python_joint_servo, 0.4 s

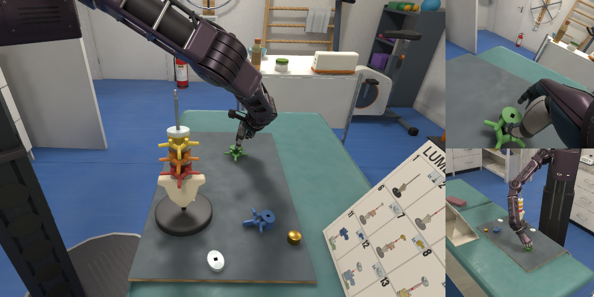R joints 51 37 -93 51 -42 35 116, 496 -174 55, -22 22 -95, 72 69 0, 26, tips 13 12 105, 12 66 106, 5 37 62, -9 33 55, -18 33 50. Torso joints 746. Base. Camera -80 -731 525, 57 63 -53, 75 -67 2
arm.servo_j([0.895, 0.640, -1.629, 0.888, -0.730, 0.604, 2.028])
arm.gripper.move(0.026)
arm.move_thumb(0.013, 0.012, 0.105)
arm.move_index(0.012, 0.066, 0.106)
arm.move_middle(0.005, 0.037, 0.062)
arm.move_ring(-0.009, 0.033, 0.055)
arm.move_little(-0.018, 0.033, 0.050)
torso.move(0.746)
base.move(0.000, 0.000, 0.000)

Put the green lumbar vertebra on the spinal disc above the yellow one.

arm.servo_j([0.853, 0.578, -1.591, 0.770, -0.707, 0.636, 1.956])
arm.move_little(-0.018, 0.033, 0.049)
